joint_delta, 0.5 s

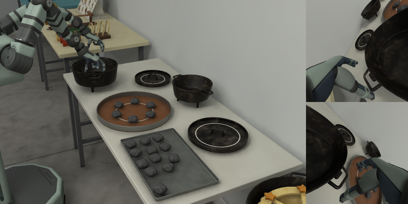R joints 148 -11 23 116 34 -6 46, 499 -140 910, 0 0 -100, 84 -54 0, 81, tips 12 -9 104, 20 87 105, 5 87 105, -8 34 55. L joints 120 -9 -22 62 -42 -15 -1, 671 131 916, 1 0 -100, -84 54 -1, 81, tips 13 9 104, 20 -86 105, 5 -88 105, -9 -34 55. Torso joints 659. Base. Camera -439 -1766 1675, 57 68 -46, 77 -64 0

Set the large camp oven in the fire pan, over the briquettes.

R464502519487529517508490t500509501i500491501m500493500r500500499 L483504497501504515489491t500491501i500506500m500506500r500500500 B500500500
